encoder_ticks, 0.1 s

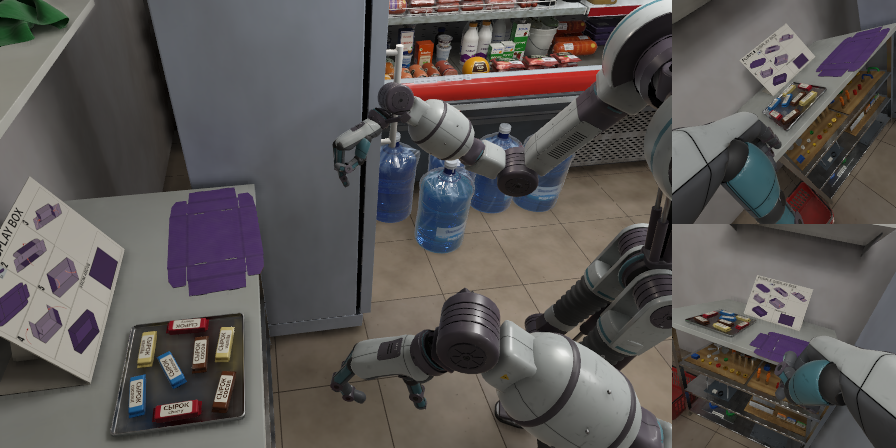R joints 32 13 -5 106 41 -83 1, 694 -118 147, 0 36 -93, 92 36 14, 0, tips 50 100 103, 29 70 154, 8 43 95. L joints 5 47 23 117 50 -83 6, 530 534 176, 0 0 -100, -100 0 0, 101, tips 21 14 152, 25 -129 153, 7 -86 143. Torso joints 556. Base. Camera 504 1005 948, 15 -75 -65, -98 -20 -1
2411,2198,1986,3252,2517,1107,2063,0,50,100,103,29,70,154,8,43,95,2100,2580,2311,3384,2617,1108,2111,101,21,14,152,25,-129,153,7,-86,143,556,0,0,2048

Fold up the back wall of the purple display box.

2412,2198,1986,3252,2517,1107,2063,0,48,101,103,30,70,155,8,43,95,2100,2580,2311,3384,2616,1108,2111,85,21,13,152,23,-130,153,8,-54,97,556,0,0,2048
